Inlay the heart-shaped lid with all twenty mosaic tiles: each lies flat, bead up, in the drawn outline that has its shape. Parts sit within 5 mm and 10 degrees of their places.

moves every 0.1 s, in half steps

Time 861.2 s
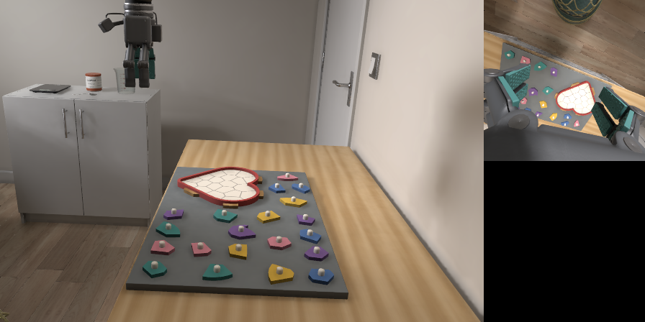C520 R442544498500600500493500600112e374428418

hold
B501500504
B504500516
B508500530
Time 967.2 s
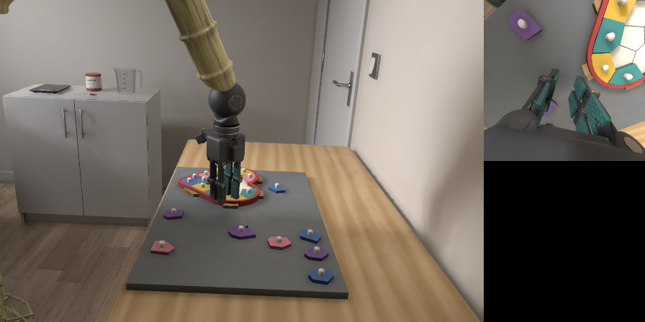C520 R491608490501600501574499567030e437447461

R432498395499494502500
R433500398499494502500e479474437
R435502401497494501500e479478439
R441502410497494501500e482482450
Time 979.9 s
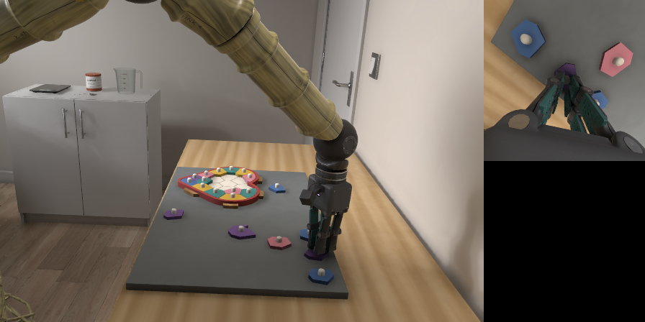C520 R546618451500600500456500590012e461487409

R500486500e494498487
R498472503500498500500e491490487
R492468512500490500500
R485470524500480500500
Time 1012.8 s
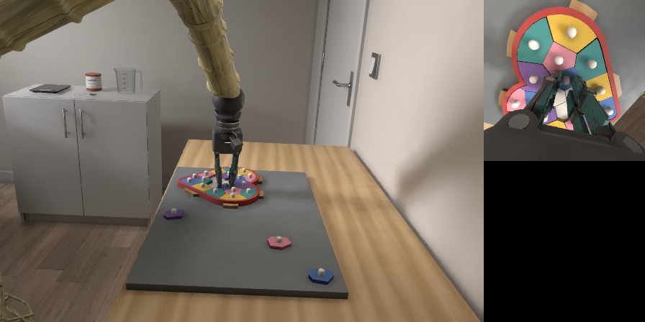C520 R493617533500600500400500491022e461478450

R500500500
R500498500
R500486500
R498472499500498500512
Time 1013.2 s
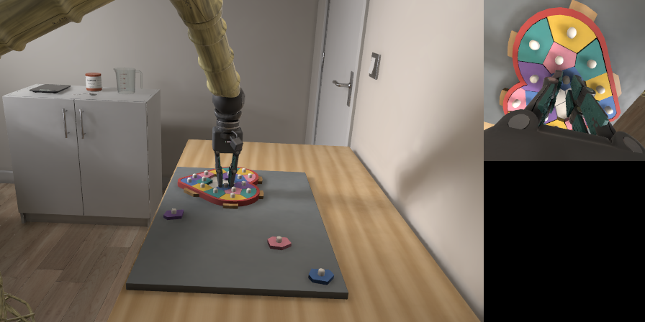C520 R493615533500600500400500491018e461477450

R491470492501492498500
R483476482500484500500
R472480466500470500500
R460482448500454500500e495490430
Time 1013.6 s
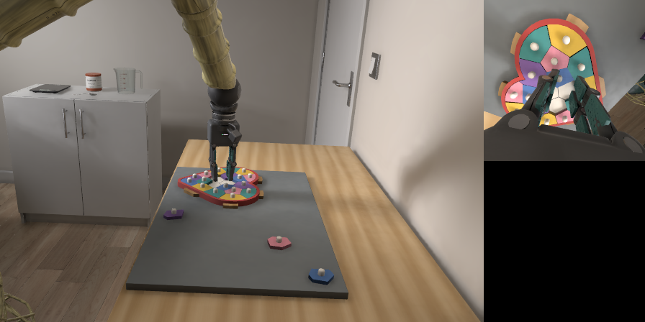C520 R489610529500600500403500477030e459473443

R446488432500440500500e494496413
R437496420500432500500e491498406
R431500415499426502500e489502403
R432500416499426502500e486506403
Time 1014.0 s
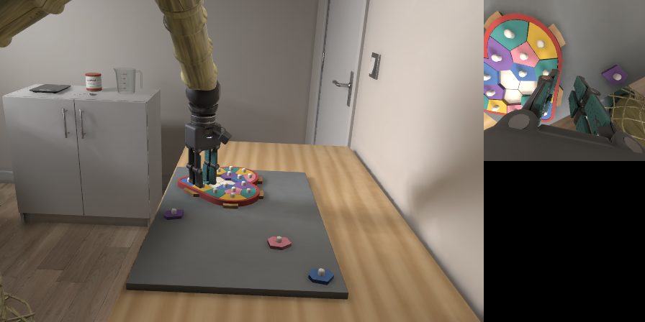C520 R476608512501600500426501433030e456472423

R438502422499432502500e483508411
R444504431499440502500e485510424
R454514442497450501500e491514440
R463524455498460499500
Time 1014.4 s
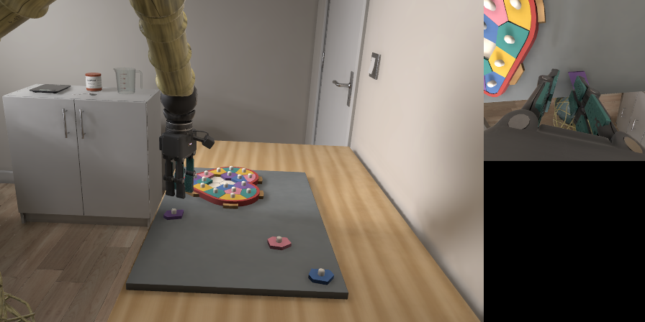C520 R463610497500600500464501407030e453475405

R472526466499470502500
R481518478499480502500
R490512486500488500500
R493508493500494500500
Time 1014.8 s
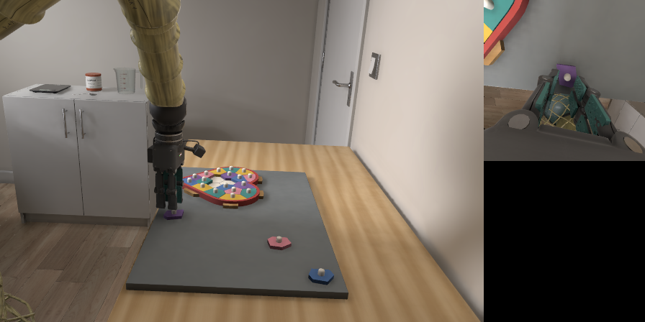C520 R459614491500600501481501402030e453477401

hold
hold
hold
R497508498
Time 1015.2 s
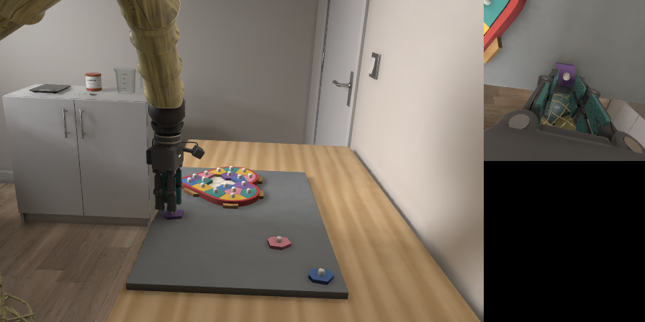C520 R458615491500600500482500402030e453477401

R494518498
R496518500
R500512500500500500492
R500506500
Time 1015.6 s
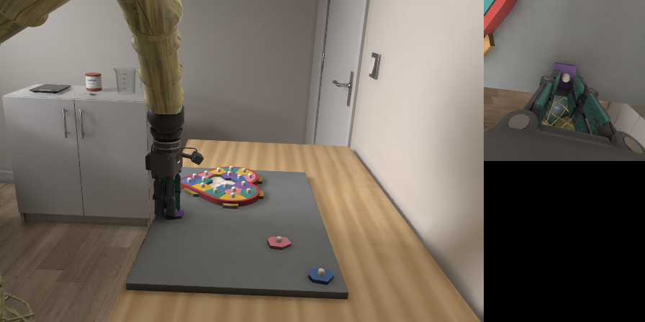C520 R458619490500600500482500402022e454478402

hold
hold
R499500502498500499478
hold
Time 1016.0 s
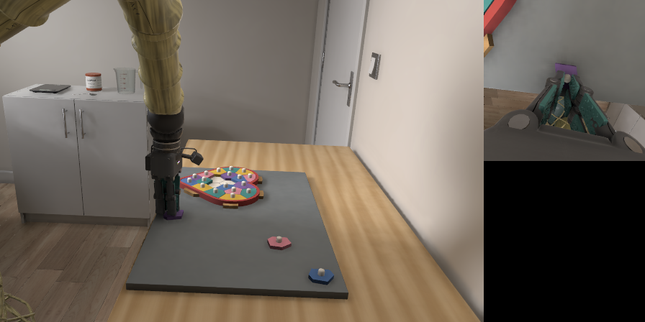C520 R458619491500600500482500402012e454478403

hold
hold
R498498499
R498486499e495502485
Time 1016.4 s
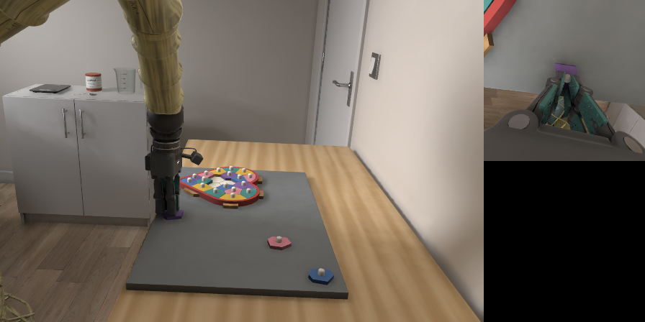C520 R458618490500600500482500402012e454478403

R500474500500502500500
R505468508500510500500
R508468517500520500500
R517474530500538500500
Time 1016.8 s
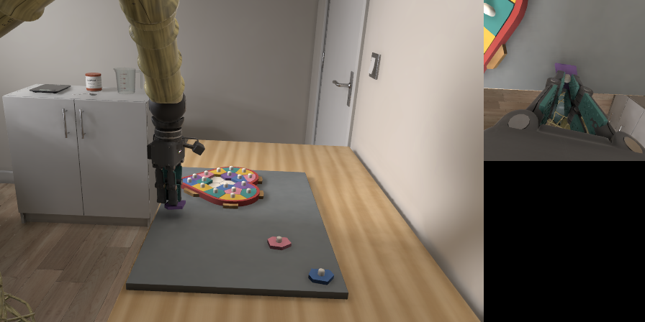C520 R459612493500600500470500404012e452476402

R525480539500558500500e503482540
R533484552500576500500e507480559
R538486563500588500500e508476574
R540490568500592500500e507478583
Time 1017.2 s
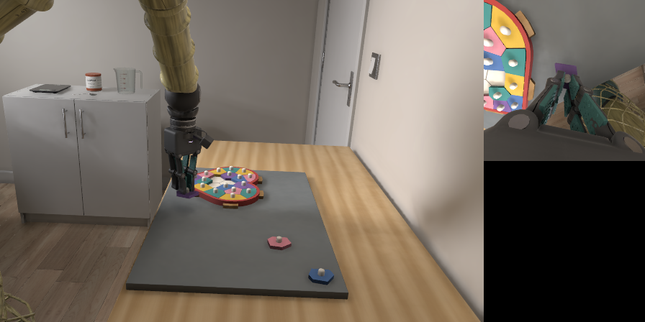C520 R467608505500600499421499439012e454471414

R540496568500596500500e503478588
R541498569501600498500e501478591
R542500567501600498500e498482592
R542500567501596498500e496484592
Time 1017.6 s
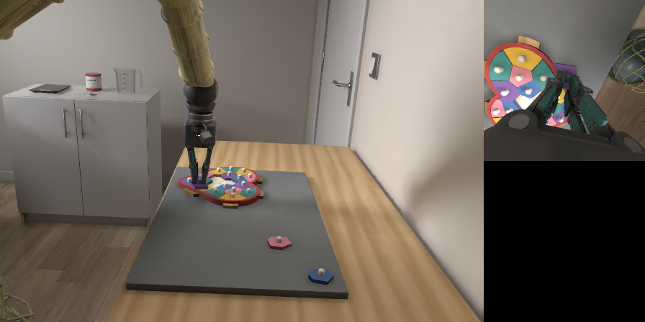C520 R476608520500600499401500511012e454466435

R539502565501592498500e492486590
R536502559501586498500e490490586
R531504551500578500500e490494575
R527506543500566500500e492498564
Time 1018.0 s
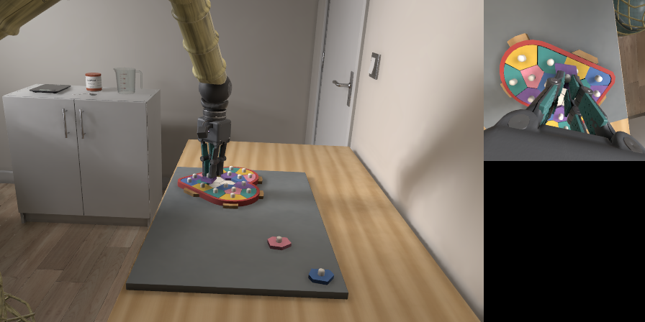C520 R484609533500600499427500568012e453465454

R522510536501550498500
R516512527501536498500
R510510518500526500500
R505508510500516500500
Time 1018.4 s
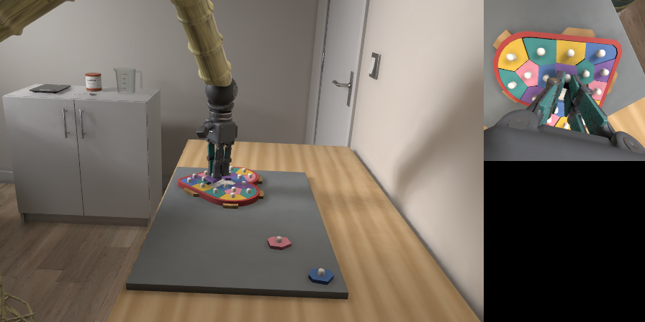C520 R488611538500600500447500585012e452465464

R502508504501508498500
R502508501
R500506500500502500500
hold
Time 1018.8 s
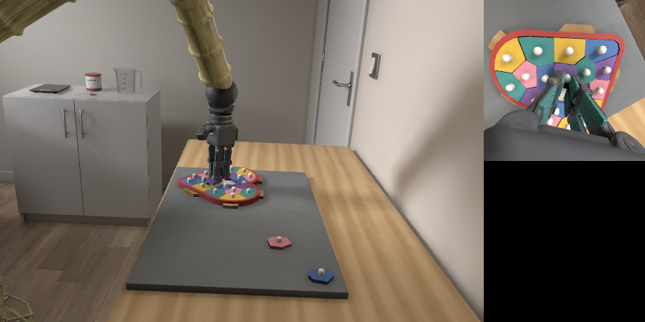C520 R488613538500600500449500586012e452466466

R500502500
hold
hold
hold
R502500501500498500500
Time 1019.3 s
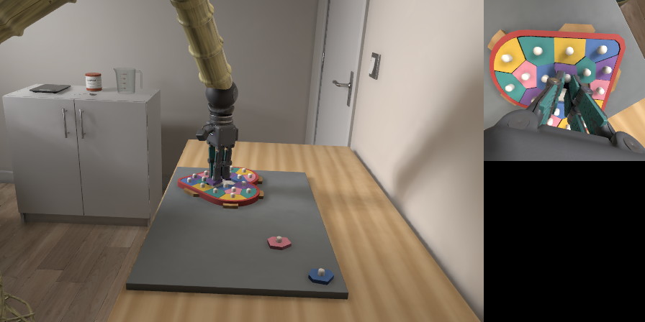C520 R488613538500600500449500586012e452466466

R503502502500496500500
R503504502
R501506503
R499506502
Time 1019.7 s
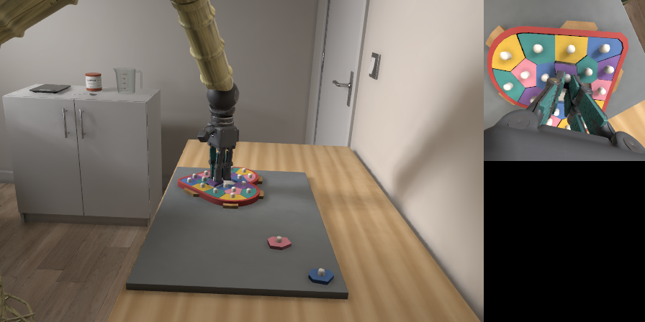C520 R489615539500600500447500585012e453467466

R498508499
R497508498
R497508498
R497506498
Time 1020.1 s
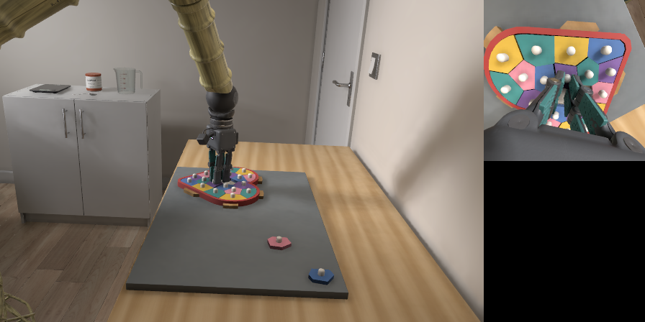C520 R488616538500600500447500585012e453468467

R498502499500500500510
R500500500500500500506
R500500500
hold
R500498500
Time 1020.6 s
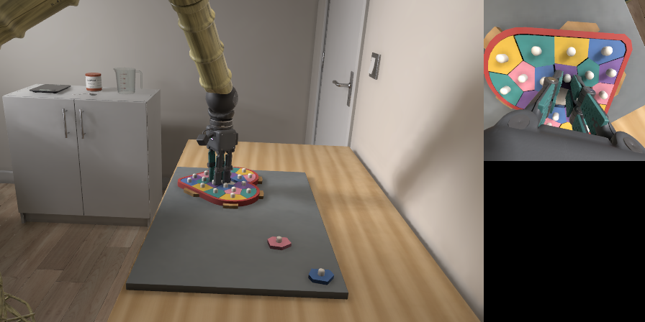C520 R488617538500600500447500585018e453468467

R500484500
R501472498500500500512e495488482
R505470489e497488475
R511476476500502500500e499490468
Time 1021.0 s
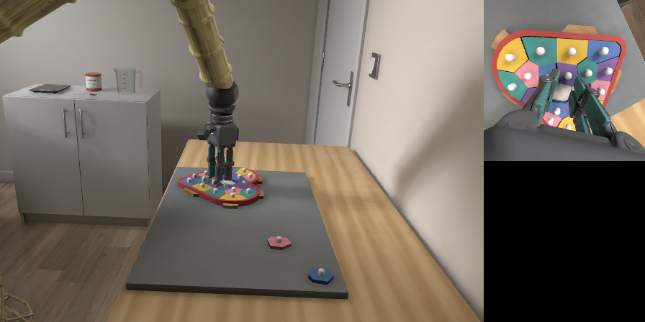C520 R489612537500600500447500585030e452466464

R525482454500504500500
R537488431500506500500
R547490411500506500500
R555494395500508500500e510504414
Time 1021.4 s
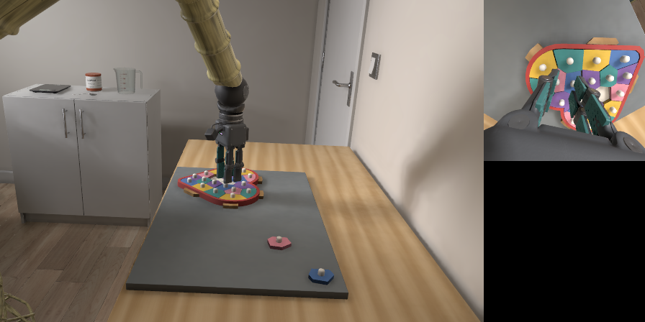C520 R496609523500600500451500587030e453464451

R561496387500508500500e511510405
R563498383500508500500e506512409
R562500385497510501500e503514414
R562498385498510499500
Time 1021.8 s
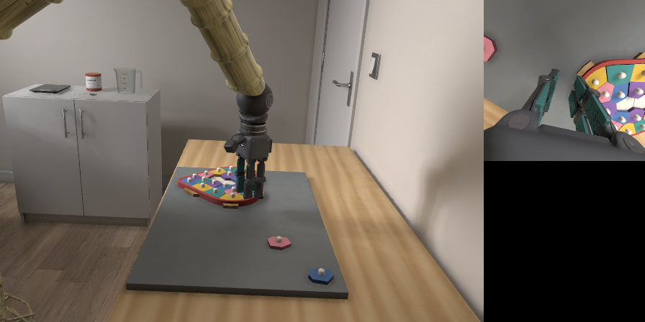C520 R510609497500600500457500590030e454467430

R562498385498508499500
R563498383498508499500e497522422
R564498384498510499500e498526421
R563500383500510500500
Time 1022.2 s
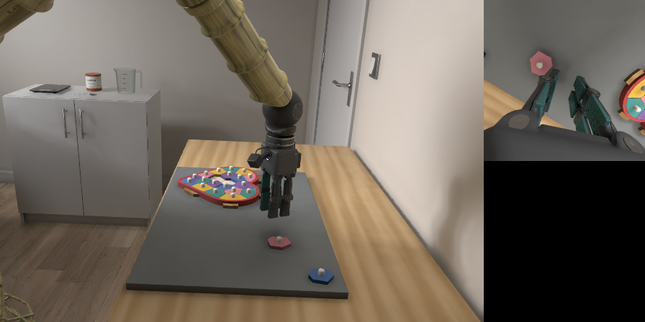C520 R524608470500600500463500593030e454472411

R561502387498508499500
R558502390498508499500e496530443
R554500401498508499500e497532448
R547504411498506499500e500530460
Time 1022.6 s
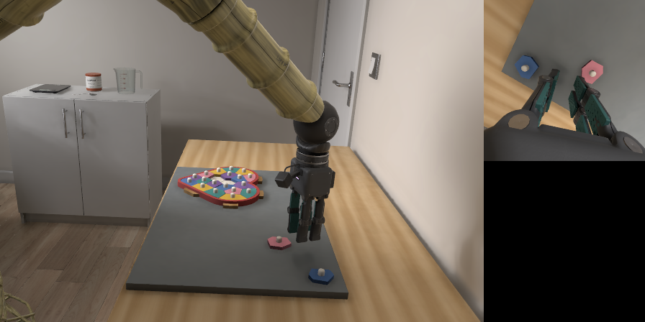C520 R537609446500600501469499595030e453479397

R540512426498506499500e503528473
R532518442e506528483
R523518460498504499500e508524488
R516516472
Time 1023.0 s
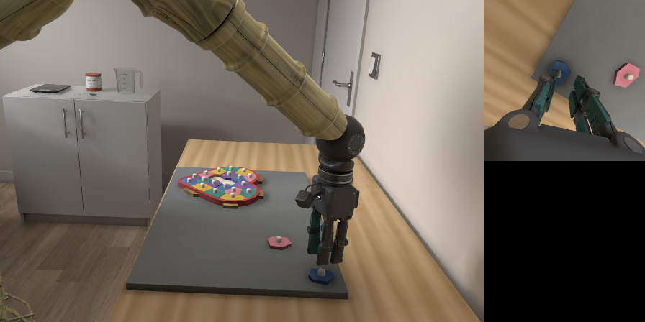C520 R544613432499600500473500596030e454486392

R509510482
R503506492
R501500498
hold
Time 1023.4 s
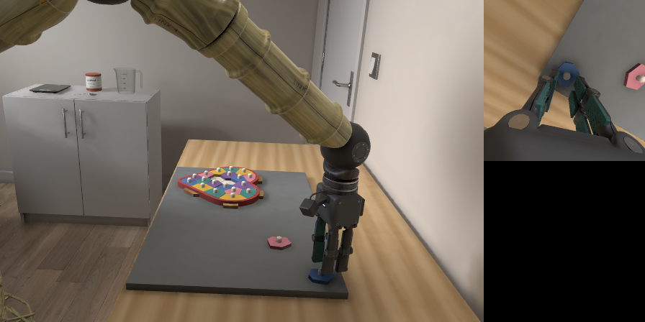C520 R546614429500600500473500596030e454488391

hold
hold
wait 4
R499508502
R498518503
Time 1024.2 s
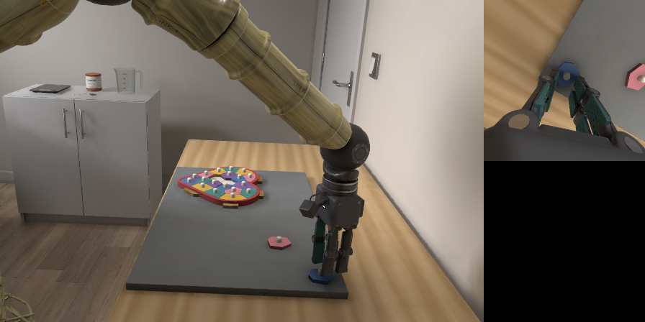C520 R546616429500600500473500596030e455488392

R498518503
R497510501500500500492
R498504499
hold
